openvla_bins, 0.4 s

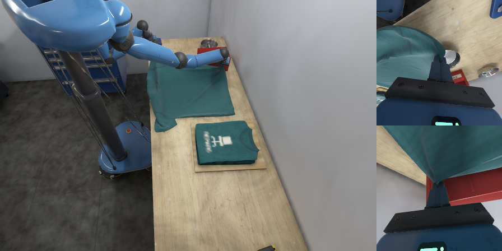R 256 -458 1584, 13 2 99, -97 -23 13, 3. L -230 -535 1563, 31 52 80, 44 -82 37, 4. Base. Camera 1991, 3 -58 -81

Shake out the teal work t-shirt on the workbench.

128 131 126 128 130 131 2 129 133 117 117 126 118 0 128 128 128
